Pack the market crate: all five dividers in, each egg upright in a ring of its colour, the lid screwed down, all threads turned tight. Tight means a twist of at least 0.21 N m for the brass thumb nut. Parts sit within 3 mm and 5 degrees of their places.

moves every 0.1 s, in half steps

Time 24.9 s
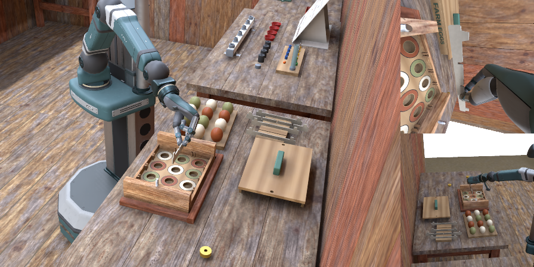C532 R497674513489563423595484474000t515541624i517554626m506545563e428620631

R494508487501502503500 B500500500
R489520473502502504500
R491540477
R495552489
R497546498
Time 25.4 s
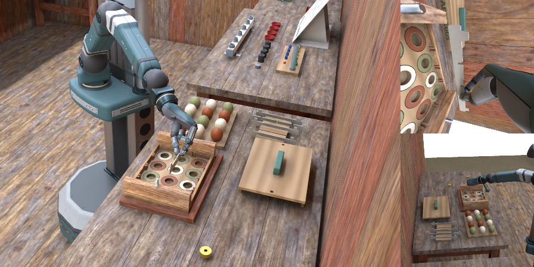C532 R495681509487564424595486472000t515541624i517554626m506545563e430624627

R498532499500500500500
R500516500
hold
hold
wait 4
R500502500
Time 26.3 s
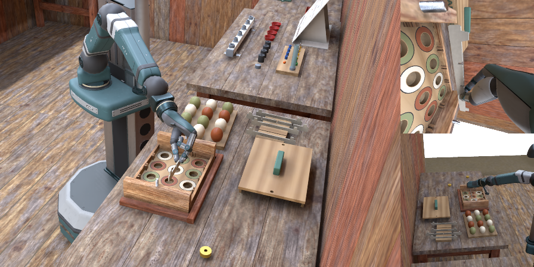C532 R495686509487564424595486472000t515541624i517554626m506545563e430625626

R500508500
R500512500498500499500
R500512500
R501510503
R501508503
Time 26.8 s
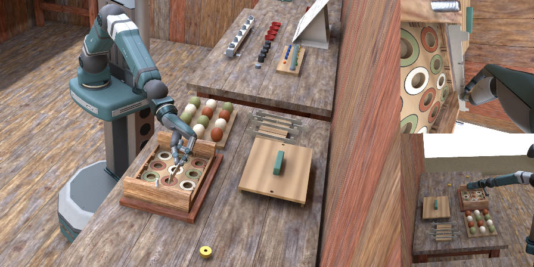C532 R495689509487563423595486473000t515541624i517554626m506545563e431626626

R501508503
R501510503
R501512503
R500512500
R498510499
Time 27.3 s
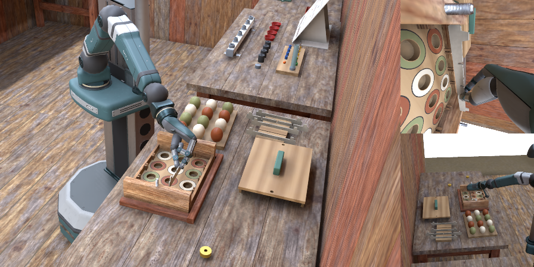C532 R496692509487563423595486473000t515541624i517554626m506545563e431626625

R498510499
R500510500
R500512500
R500512500
R500510500
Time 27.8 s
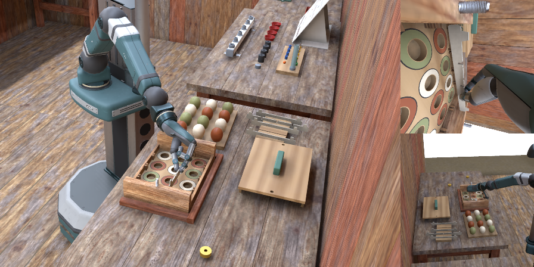C532 R495695509487563423595486473000t515541624i517554626m506545563e431627624

R500510500
R499510502
R499512502
R500512500
R500510500
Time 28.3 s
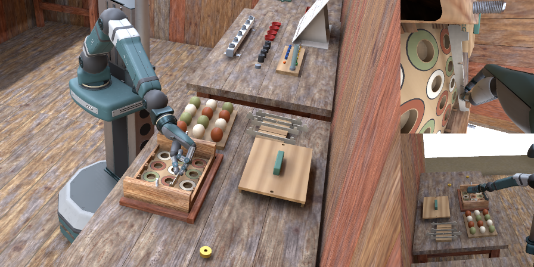C532 R495697509487563424595486473000t515541624i517554626m506545563e432628623

R500512500
R497514498
R495516497
R493518493
R498498499498500499500
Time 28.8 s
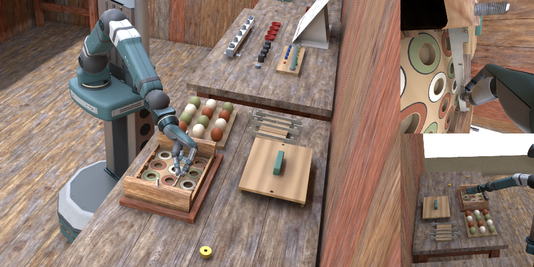C532 R497699511487566426596488473000t513541624i516554626m506545563e433629623

hold
hold
hold
hold
hold
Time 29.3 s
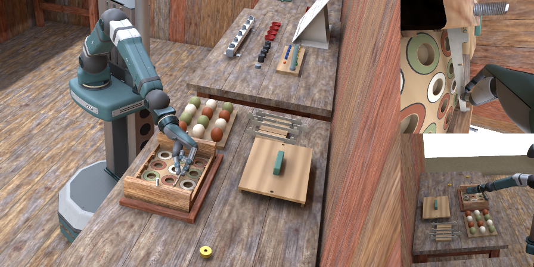C532 R497699510487565425595487473000t513541624i517554626m506545563e433628623

R498490499500500500500
R498482499
R498476499
R498474499
R500474500
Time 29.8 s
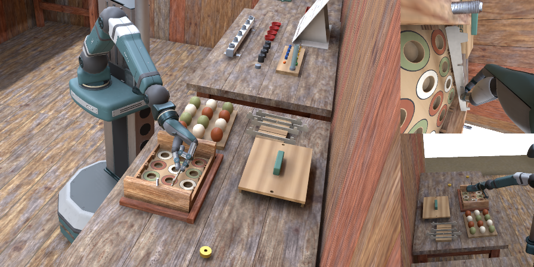C532 R496693510487565425595487473000t513541624i517554626m506545563e432627624

R499476502
R502478501
R502476501
R500476500
R500476500
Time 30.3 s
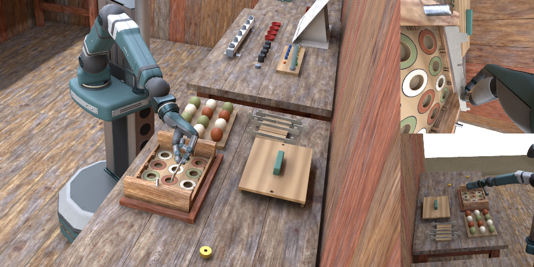C532 R496687510487565425595487473000t513541624i517554626m506545563e431625626

R500480500
R499482502
hold
R500494500
hold
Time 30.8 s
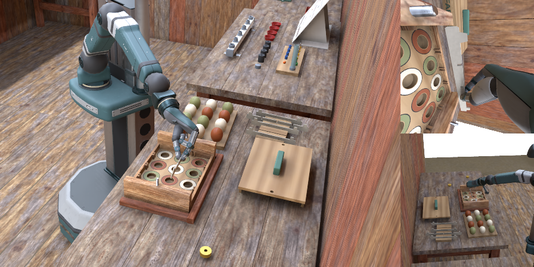C532 R497684510487565425595487473000t513541624i517554626m506545563e430624627

hold
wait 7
R500476500
R500452500
R499448502
R499460502
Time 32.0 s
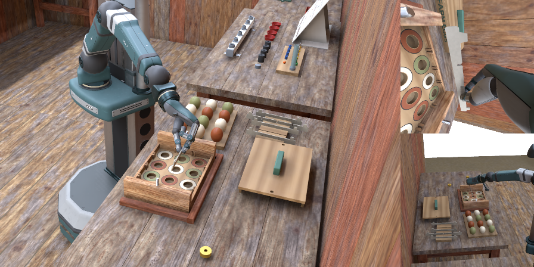C532 R497677510487565425595487473000t513541624i517554626m506545563e430623628

R498478499
hold
hold
hold
B504500502
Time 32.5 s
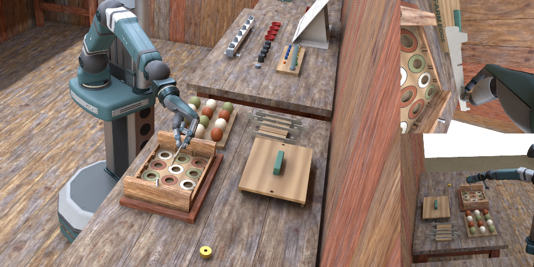C532 R496674510487565425595488473000t513541624i517554626m506545563e429623629

B516500509
B528500517
R497500498 B533500519
B524500514
hold
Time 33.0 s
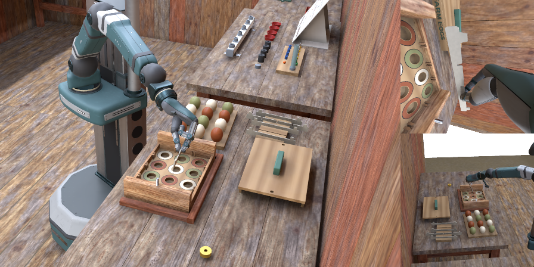C532 R496674506491565425597487478000t513541624i517554626m506545563e424623621

hold
hold
hold
hold
hold
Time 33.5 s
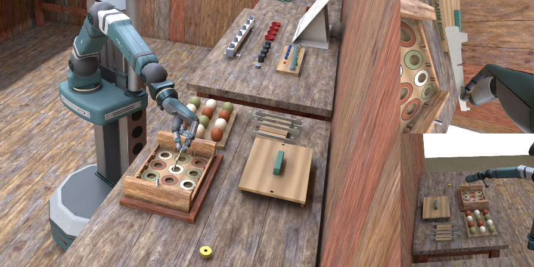C532 R497674506491565425597487478000t513541624i517554626m506545563e424623621

R498510503497502493500
R496522507496504485500
R495532511494506479500
R494536513494506477500
R494538513495506475500
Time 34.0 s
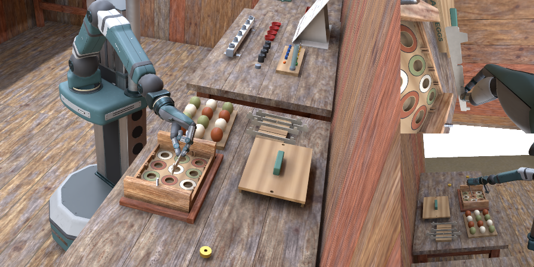C532 R496681509498563422592471474000t513541624i517554626m506545563e423621622

R495536511496506478500
R496528509497504483500
R496518507496502488500
R498510503
R499504502499500497500
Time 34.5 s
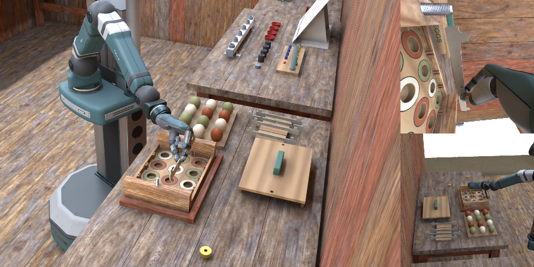C532 R496686510503560420587460473000t513541624i517554626m506545563e423622622

R500500500
Rt505511496i502490496
hold
hold
hold
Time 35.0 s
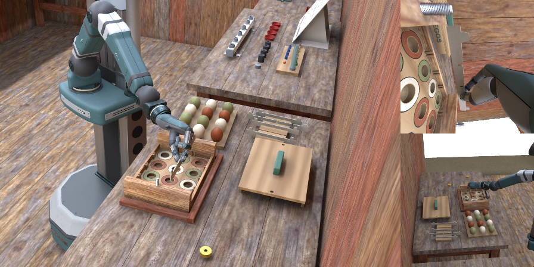C532 R496686510503560420587459473000t514542624i517554625m506545563e423622622

R500500500502500501500
R500502500
R500504500503500502500
R498504499504500501500
R498504499504500501500
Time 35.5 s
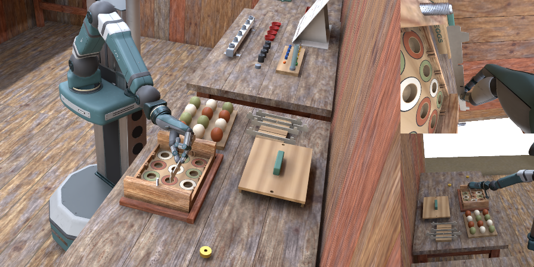C532 R495687510502563422588461471000t515542624i518554625m506545563e423622622

R500504500503500502500
R500504500
R500506500502500501500
R500510500
R500510500
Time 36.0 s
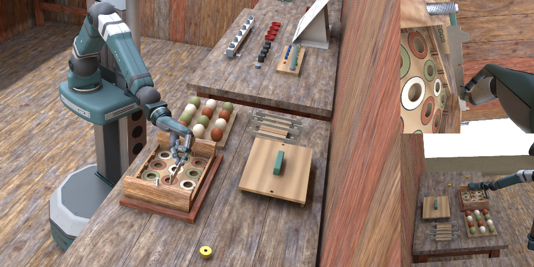C532 R496689510501564423588463471000t515542624i517554625m506545563e423622621

R499510502
R499510502
R500510500
R500512500
R500512500
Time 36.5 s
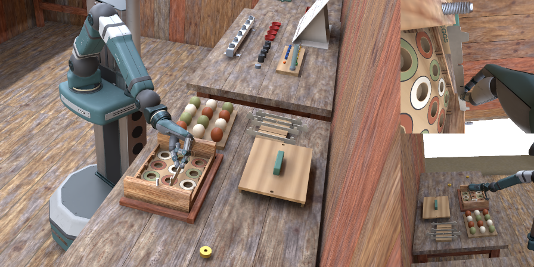C532 R495692510501564423588463471000t515542624i518554625m506545563e424623620

R499510502
R499510502
R500510500
R500514500
R498514499t502510497
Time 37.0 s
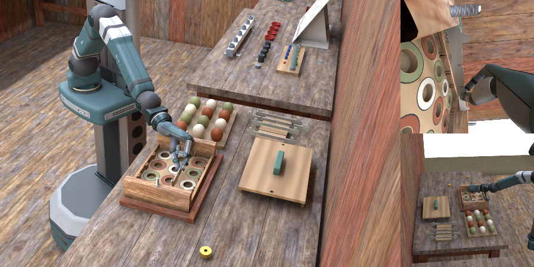C532 R496694511501566425589464470000t514542624i517554626m506545563e425624620

R498500499498500499500
R493496496
R487494494
hold
hold
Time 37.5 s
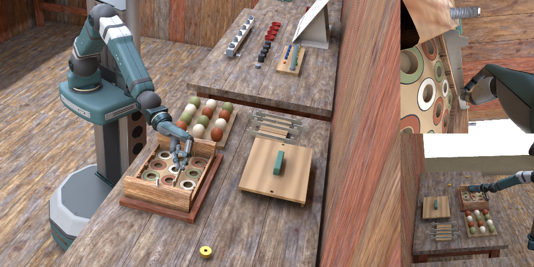C532 R496694511501565424588464470000t513542624i517554625m506545563e424624620

hold
R495488497496500499500
R495476497
R497472498
R498472499
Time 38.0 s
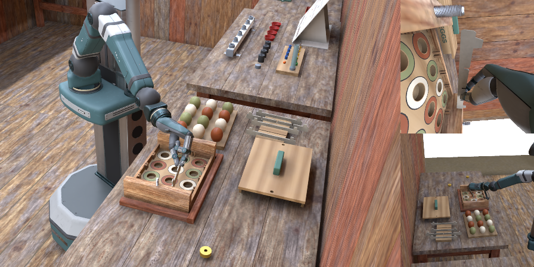C532 R495690510501564423588463471000t514542624i518554625m506545563e424623621

R500468500
R499460502
R499450502
R499442502
R499448502
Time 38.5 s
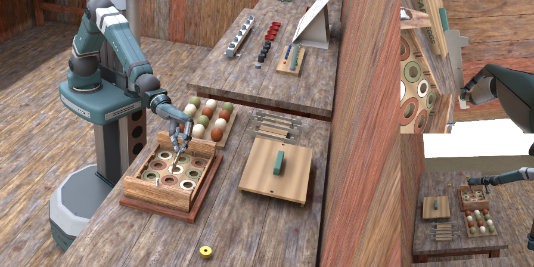C532 R495677511501564423588463471000t514542624i518554625m506545563e421619624

R500464500
R500482500
hold
hold
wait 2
B496500496
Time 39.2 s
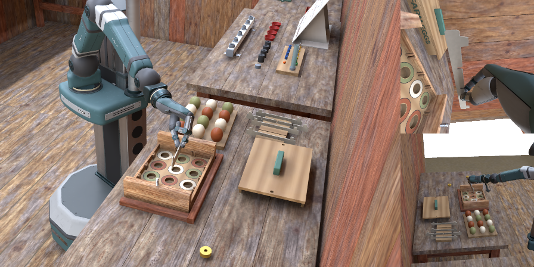C532 R495674511501564423588463471000t514542624i518554625m506545563e420618626

B485500487
B475501477
R501498503 B473501473
B483500481
R499500497501500498500
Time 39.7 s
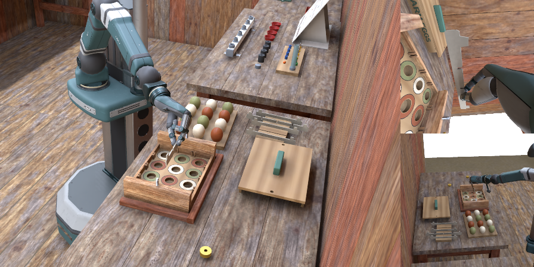C532 R492674512496564423586463465000t514542624i518554625m506545563e424618632

hold
R500500500
hold
hold
hold
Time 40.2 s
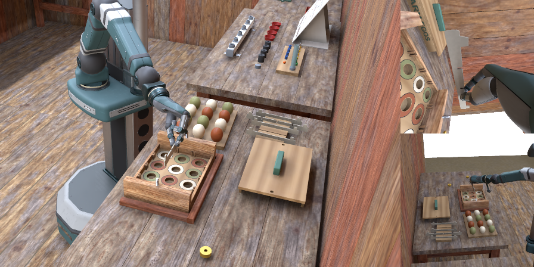C532 R492674512497564423586463465000t514542624i518554625m506545563e424618631

hold
hold
hold
R485500516
R467502536501500503500
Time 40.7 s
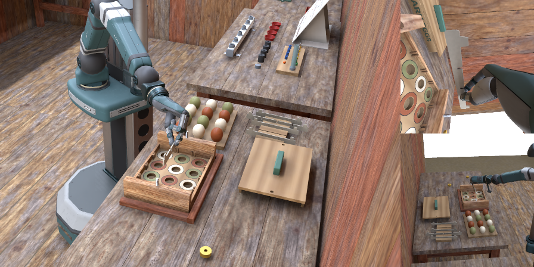C532 R490674514496564423586463465000t514542624i518554625m506545563e423617633

R449500555499502504500
R440504566499502504500
R436512568499502504500
R439524563501502506500
R456542545
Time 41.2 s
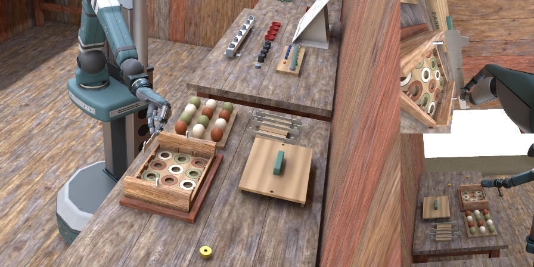C532 R475678531493563423587466464000t514542624i518554625m506545563e414608646

R473554526501502503500
R486550510
R495534504
R499516502
R500506500
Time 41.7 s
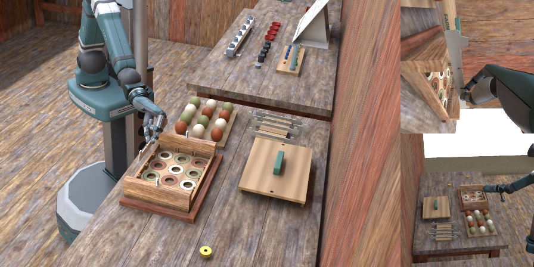C532 R472687533492563423587467464000t514542624i518554625m506545563e415609645

hold
hold
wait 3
R508500484
R518498466
R524500453502500501500
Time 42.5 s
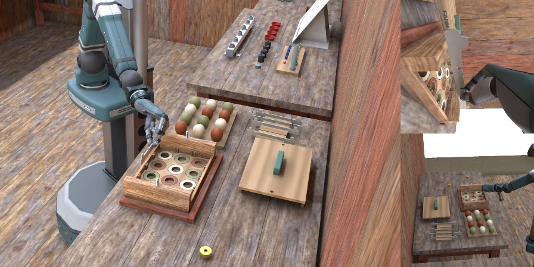C532 R475687528492564423587467463000t514542624i518554625m506545563e416610642

R527498448
R529498449
R528498451500500500500
R521498461
R515498474500500500500
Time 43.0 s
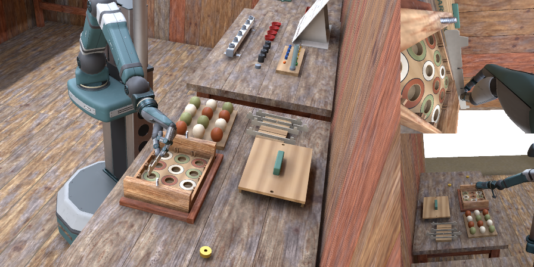C532 R481687516491564424587468463000t514542624i518554625m506545563e421616633

R508498488
hold
hold
hold
R500500500
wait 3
R500502500
R500506500502500501500
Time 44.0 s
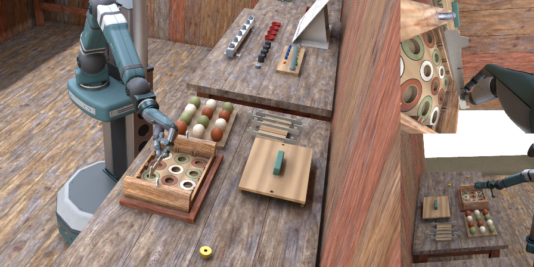C532 R482687515491564424587468463000t514542624i518554625m506545563e422617631

R500510500
R500510500
R500510500
R500510500
R500512500
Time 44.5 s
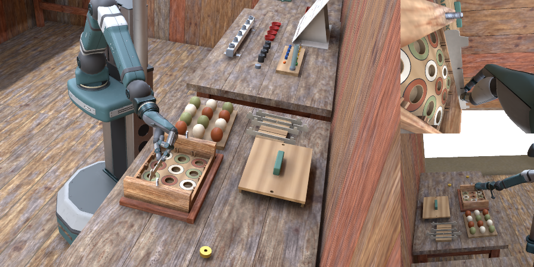C532 R482690515491565424587469463000t514542624i518554625m506545563e422618631

R499512502
R499510502
R498510499
R500510500
R500510500
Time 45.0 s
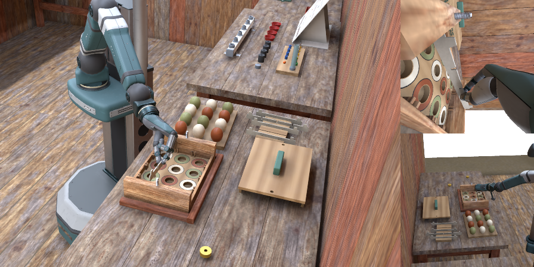C532 R482693515491565424587469463000t514542624i518554625m506545563e423619630

R500512500
R498512499
R498512499
R500510500t502510496
R500510500
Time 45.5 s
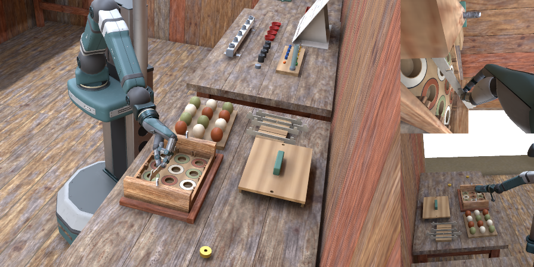C532 R482695515491565424587469463000t513542624i518554625m506545563e424620628

R500510500
R500512500
R500512500
R500512500
R500510500
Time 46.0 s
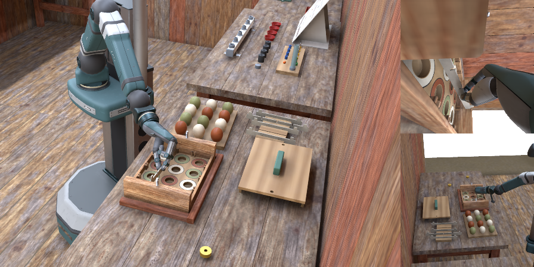C532 R482699515491565424587469463000t513542624i518554625m506545563e424621627

R500510500
R500512500
R500512500
R500512500
R500510500
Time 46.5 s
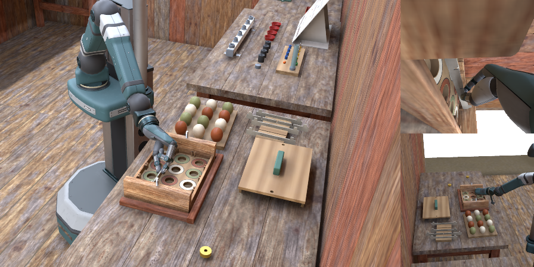C532 R482702515491565424587469463000t513542624i518554625m506545563e425622626

R500510500
R500510500
R500510500
R500508500
hold
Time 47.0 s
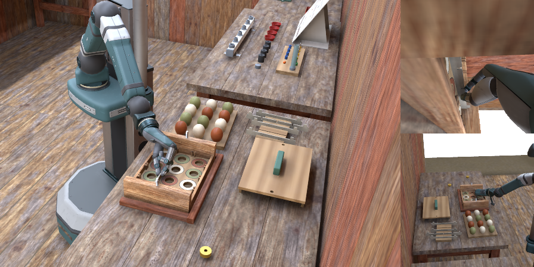C532 R482704515491565424587469463000t512541624i517554625m506545563e425623625

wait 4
Rt502505498i500495498
Rt501500500i500499500
Rt500498500i500502500
Rt500496500i500504500
Rt501493500i499506499m500500502
Rt502493501i499506500m500500504
Ri499503500m500499504
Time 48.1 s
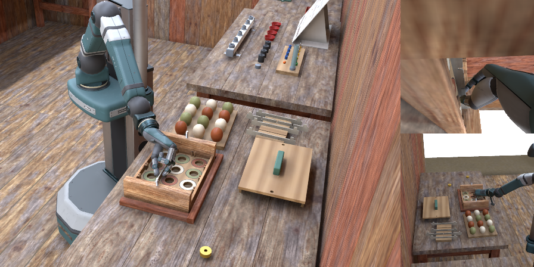C532 R482704515491565424587469463003t513534624i516561625m507545566e425623625

Rt502498500m500499507
R500488500i499500500m500500504
R500472500t501500500m500501504
R500448500m500500502
R500422500m500500502
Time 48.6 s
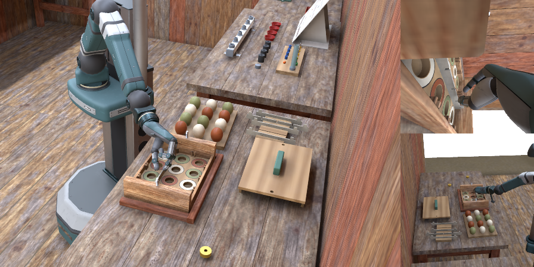C532 R482696515491565424587469463004t515533624i516561625m507544572e424621627

R499408502m500500502
R499406502
R500422500m500500502
R498446499
R498470499
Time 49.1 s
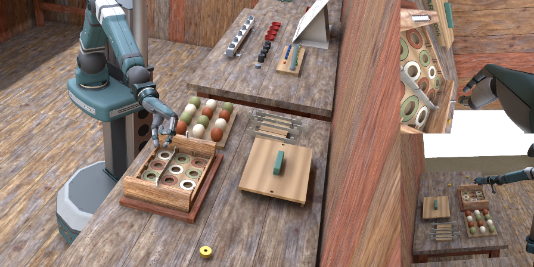C532 R482677515491565424587469463004t515533624i515561625m507544574e420615635

hold
R500496500
R500500500
hold
Rt500498501i500502501
Rt500489502i500513503m499500511
Rt500474502i502528502m498514534
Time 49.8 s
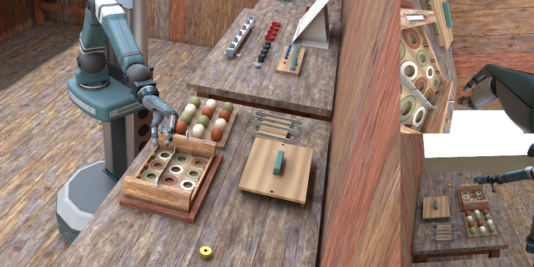C532 R482676515491565424587469463014t515527626i515569628m506543581e420615635

Rt500463499i502535499m496536547
Rt500465497i505530497m498557538
Ri505519496m500544517
Rm501527502
Rm501513499
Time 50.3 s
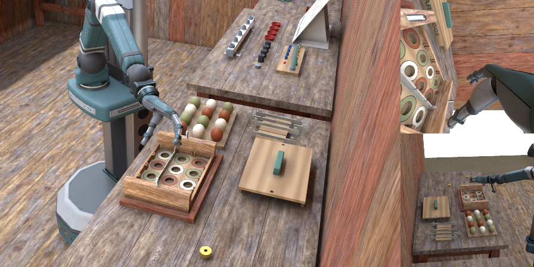C532 R482676515491565424587469463096t515488623i521603625m504601625e420615635

Ri500503499
Rm500504500
hold
hold
R496498507509502497500t500516501i500488501m500488500
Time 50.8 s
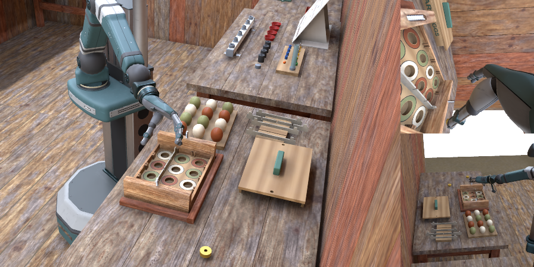C532 R482676515491565425587469462096t515488623i521605624m504606625e420615635

R491496513517506492500
R486494517525510491500t500514501i500487500m500488500
R484494521531512489500t500511500i500490500m500488500
R485494523532516488500t500513500i500489500m500488500
R483494525532516488500t500512500i500488500m500488500
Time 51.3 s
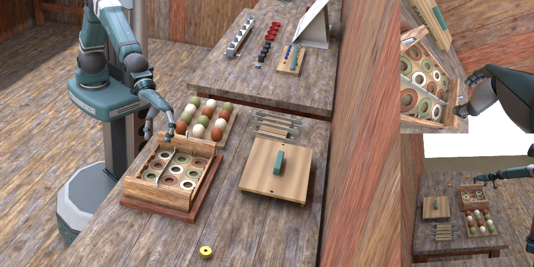C532 R478675521491583445579472446057t515512625i521584626m504585625e418613638

R482494524534518489500t500511500i500489500m500488500
R483496522534520489500t500509500i500488500m500488500
R483496522531520489500t500509500i500488500m500488500
R483496522531520489500t500509500i500487500m500488500
R483496522532522492500t500510500i500494500m500489500
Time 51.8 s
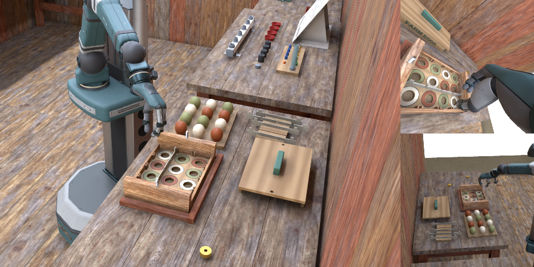C532 R474675528493596473565484426025t515526625i521565626m504566626e416612639

R483496522532522492500t500506500i500494500m500494500
R483498522529522493500t500504500m500496500
R485498519523520494500t500501499i500497499
R488498514518516495500t501506498i500495498m500497499
R492498509512510496500t500502500i500499500m500499500
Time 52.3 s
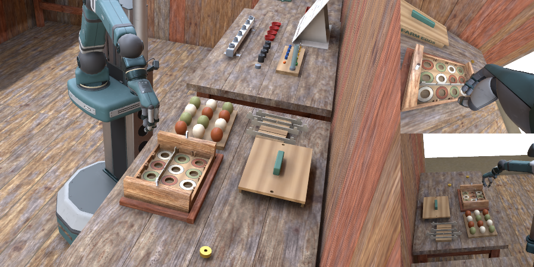C532 R470674534496600496550498414011t515533624i521559624m504560625e416612638

R495500504507506500500i500501501
Rm500501500
R500500500500500500500
hold
hold
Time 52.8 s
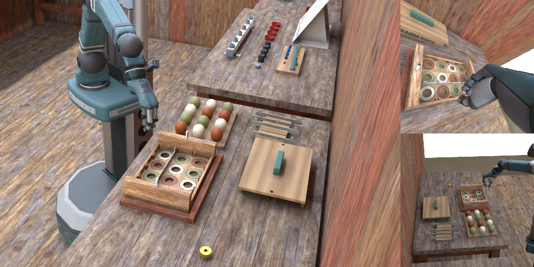C532 R470674535496600498549500413013t515533625i521561626m504561625e416612638

B504500504
B512500510
B521500519
B529501529
B536502538
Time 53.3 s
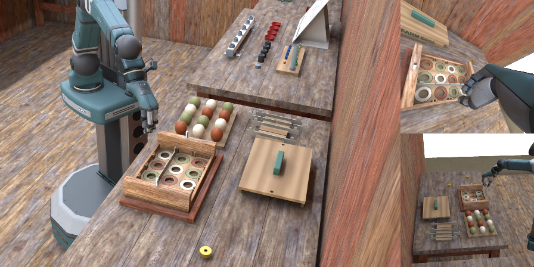C532 R471674531496600498554500416013t515533625i521561626m504561625e412612633

R503500499 B544502543
B551503546
B557503551
B561504555
B565504558
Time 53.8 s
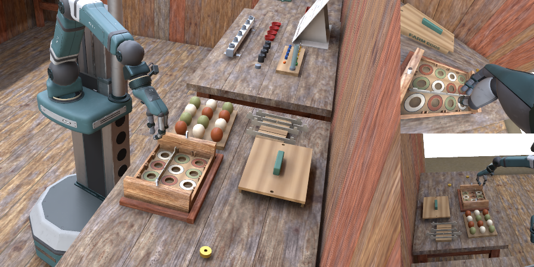C532 R478674523497600497568500427013t515533625i521561626m504561625e402612614

R502500501 B568505560
B570505561
B572505561
B572505560
B571505559
